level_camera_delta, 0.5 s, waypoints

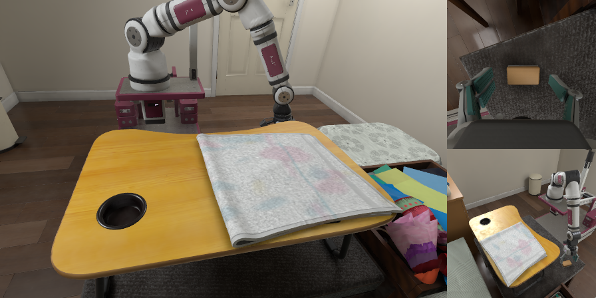R 275 547 803, 18 98 -2, -10 0 -99, 102. Camera 600, 4 57 82, 100 -6 0

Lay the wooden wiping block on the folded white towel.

R499529496500499500500
